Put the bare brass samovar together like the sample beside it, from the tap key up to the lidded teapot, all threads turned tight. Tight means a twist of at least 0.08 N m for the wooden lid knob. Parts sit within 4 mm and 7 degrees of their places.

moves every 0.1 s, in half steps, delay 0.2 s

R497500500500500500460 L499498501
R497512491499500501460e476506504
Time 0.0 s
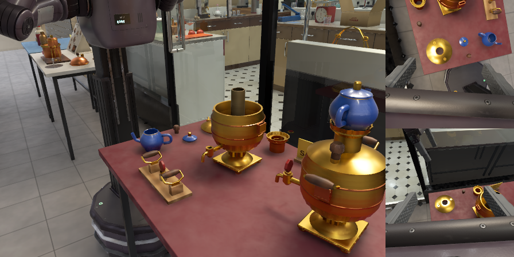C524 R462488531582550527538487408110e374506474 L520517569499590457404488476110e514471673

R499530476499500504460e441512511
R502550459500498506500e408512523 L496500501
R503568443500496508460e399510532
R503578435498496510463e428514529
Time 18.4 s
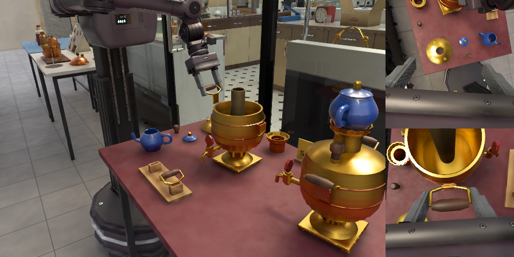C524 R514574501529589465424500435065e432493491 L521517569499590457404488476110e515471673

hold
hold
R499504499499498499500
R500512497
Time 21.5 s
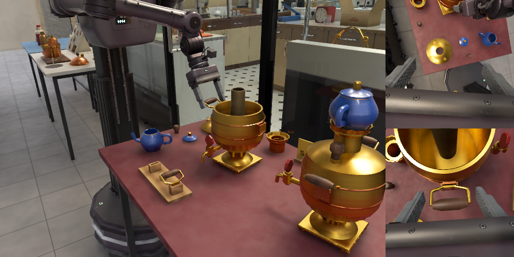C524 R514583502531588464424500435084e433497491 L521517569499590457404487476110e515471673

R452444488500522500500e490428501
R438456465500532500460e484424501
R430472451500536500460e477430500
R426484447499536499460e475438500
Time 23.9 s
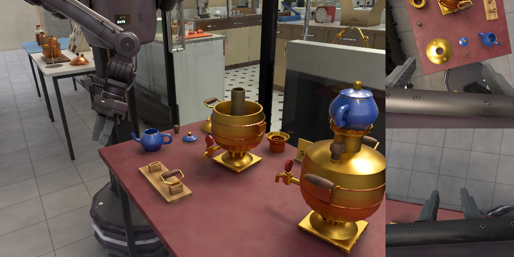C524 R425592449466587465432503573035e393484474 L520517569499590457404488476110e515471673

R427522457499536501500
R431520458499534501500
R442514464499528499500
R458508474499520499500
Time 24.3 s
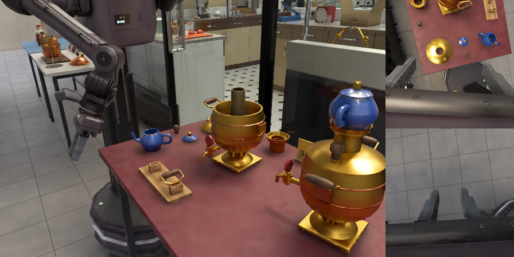C524 R409598439457587475455503589035e386490473 L520517569499590457404488476110e515471673

R478502486500510500500
hold
R500498503499500501500
hold
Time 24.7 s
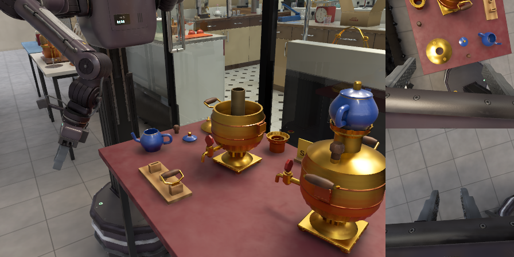C524 R401600433454587481467503594035e383492473 L520517569499590457404488476110e515471673

hold
R499500501 B500501501
B502505509
B506512524
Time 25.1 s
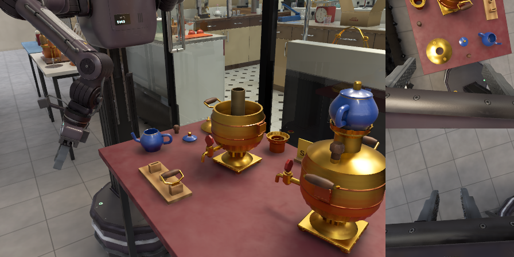C524 R402599434454586480467504594035e383493473 L520517569499590457404488476110e515471673

B509521541
B512529554
B514533561
B514535564
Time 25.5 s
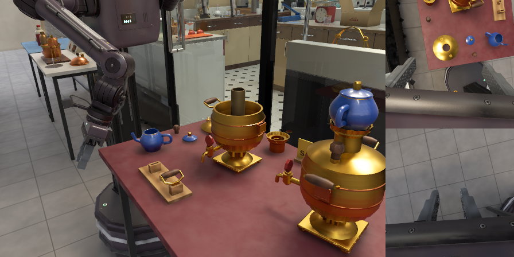C524 R423600434456587476458504591035e397493472 L528517580503590457406488468110e514471681

B513533562
B511529556
B509523544
B506515529
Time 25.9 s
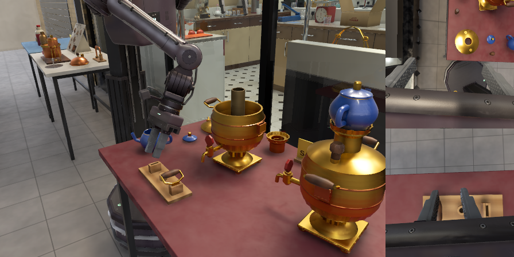C524 R471599445461586468441504581035e437493476 L547517609511590458414487450110e512471704

B503506512
hold
hold
hold
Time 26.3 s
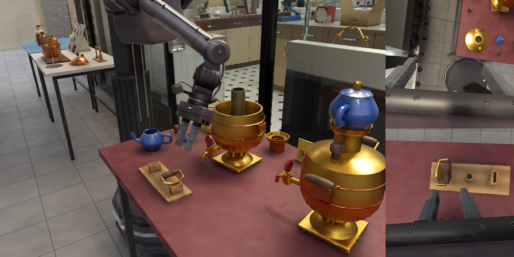C524 R487599451463586465436504576035e456493481 L551517620514590459418487444110e508471715

hold
hold
hold
hold
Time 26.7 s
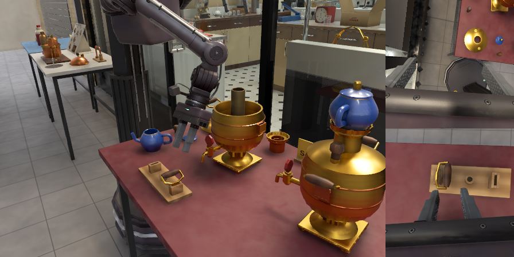C524 R486600450464586465436504577035e455493481 L550517619514590459418488444110e508471715

hold
R485508487500508500500
R474518476499516498500
R475524474499518498500
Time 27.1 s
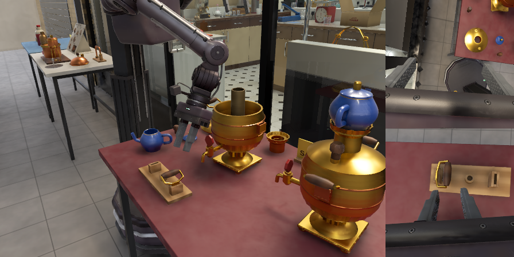C524 R486600450463586466436504577035e456493481 L550517619514590459418488444110e508471715

R481526478500516500500
R490520487500512500500
R493510494
R497502499499502498500
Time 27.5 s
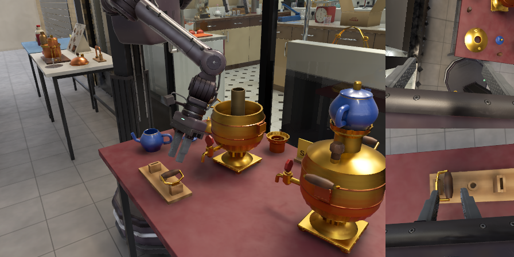C524 R481606445459586470447504585035e456497481 L550517619514590459418488444110e508471715

hold
hold
hold
R497508497503500503500
R495518494507500506500
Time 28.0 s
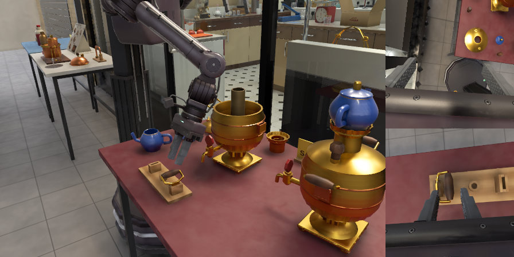C524 R481606444459587471448504586035e456498481 L550517619514590459418488444110e508471715

R492520492506500504500
R489518496
R484524494
R481530491
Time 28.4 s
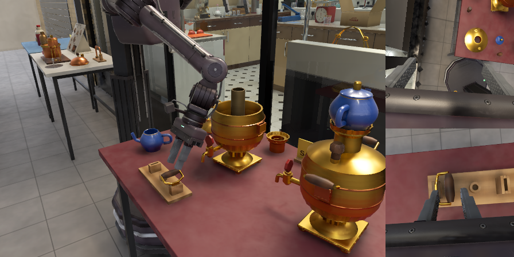C524 R481610443457587474448500586035e459501482 L550517619514590459418488444110e508471715

R486526493
R489518496500500500465e495522502
R493510499e494520501
R493504499e498512501
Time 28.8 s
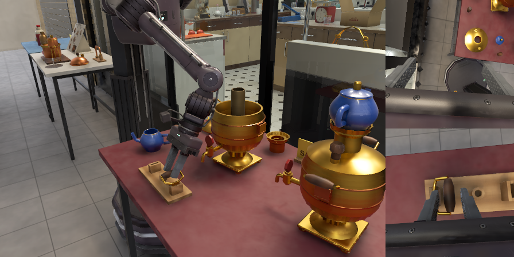C524 R477616441457587474448500586035e458505482 L550517619514590459418488444110e508471715

Re501508502
hold
hold
hold
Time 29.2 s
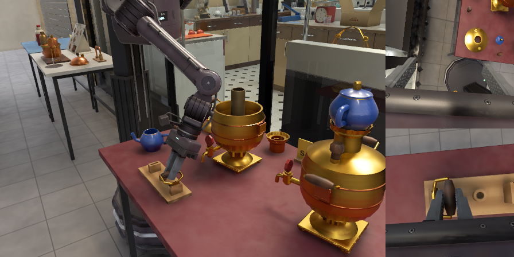C524 R477617441457587474448500586018e457508482 L550517619514590459418488444110e508471715

hold
R498488501
R498474501
R498460501
R498454501500498500500
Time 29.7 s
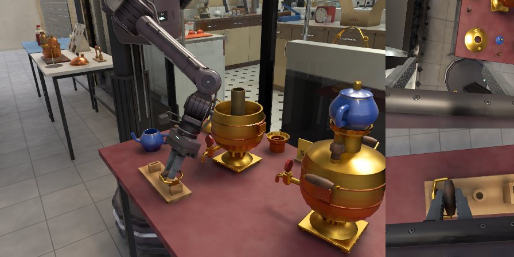C524 R477616441457587474448500586017e456507482 L550517619514590459418488444110e508471715

R504456500500484500500
R511460500500470500500
R513464501500462500500
R518466501500462500500
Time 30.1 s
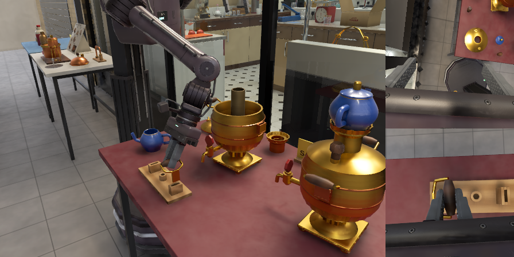C524 R477608441459587472444500583017e452501480 L550517619514590459418488444110e508471715

R522468499500462500500
R524468500500462500500
R522468501500462500500
R524468500500464500500e481488496
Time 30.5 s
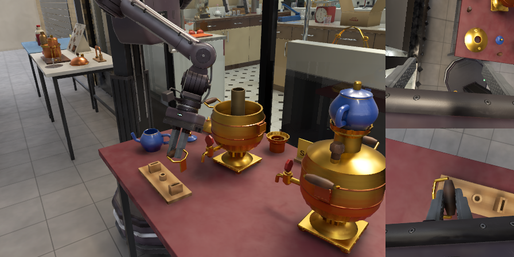C524 R482599440470587460420499560017e446495478 L550517619514590459418488444110e508471715

R526470499500464500500e477488497
R526472499500462500500e476496495
R529472500500462500500e470502496
R527472501500462500500
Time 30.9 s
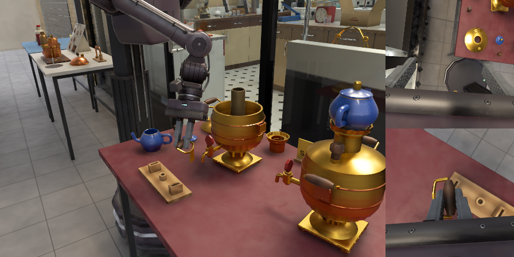C524 R488593440482587454406499535017e441491477 L550517619514590459418488444110e508471715

R529470500498462501500e472502497
R528472499498462501500e472506497
R528474499500464500500e478496499
R531472501500462500500
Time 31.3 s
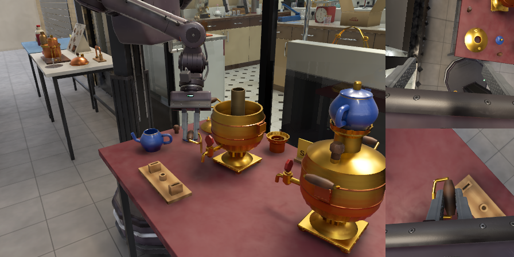C524 R495587440496586450400498506017e433491476 L550517619514590459418488444110e508471715

R531472501500462500500
R529474502500462500500
R529476502500462500500
R531476501500462500500e480508500
